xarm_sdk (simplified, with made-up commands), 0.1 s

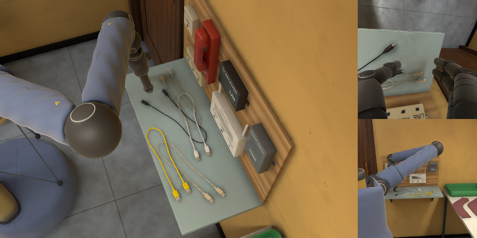R 526 -489 62, 24 6 -97, 48 86 17, 79, tips 0 -52 177, 15 50 178, -15 50 178. Base. Camera -102 -1177 1238, 41 34 -85, 64 -77 0
arm.set_servo_cartesian([525.8, -489.1, 61.9, 169.9, 10.1, 148.8])
arm.set_gripper_position(443)
arm.move_thumb(0.0, -51.8, 176.5)
arm.move_index(15.2, 50.1, 177.8)
arm.move_middle(-15.2, 50.1, 177.8)
base.move(0.0, 0.0, 0.0)

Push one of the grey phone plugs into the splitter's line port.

arm.set_servo_cartesian([559.3, -487.0, 61.0, 170.0, 10.2, 148.8])
arm.set_gripper_position(447)
arm.move_thumb(0.0, -52.4, 176.3)
arm.move_index(15.2, 50.4, 177.7)
arm.move_middle(-15.2, 50.4, 177.7)
base.move(0.0, -0.1, 0.0)
